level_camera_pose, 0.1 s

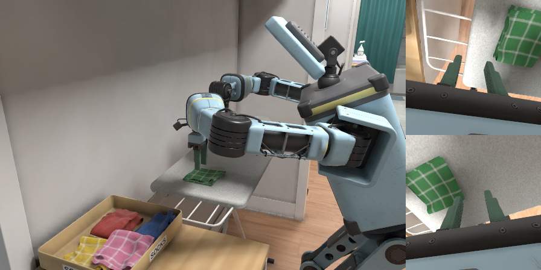R 67 463 1283, 0 100 -1, 56 1 83, 39. L -10 468 1053, -2 100 -1, 42 2 91, 41. Base. Camera 1466, 0 33 95, 100 1 0
R517616571500600499556501583039 L498617513498600499542502591041 B500500500

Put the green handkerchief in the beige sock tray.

R524614582501600499563500578042 L499620524498600498542503591041
